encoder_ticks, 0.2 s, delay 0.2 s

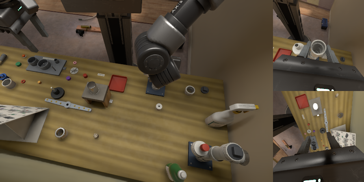R joints 135 22 -108 120 -68 35 109, 419 -141 402, 0 0 -100, 98 -18 0, 55. L joints 115 16 -142 103 -73 62 142, 358 271 266, -78 13 -61, 16 99 1, 50. Torso joints 754. Base. Camera 746 179 723, -45 -2 -89, -4 100 -1
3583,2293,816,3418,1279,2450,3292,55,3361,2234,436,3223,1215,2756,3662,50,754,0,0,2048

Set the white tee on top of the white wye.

3583,2293,816,3418,1279,2450,3292,55,3340,2235,438,3215,1222,2740,3669,37,754,0,0,2048
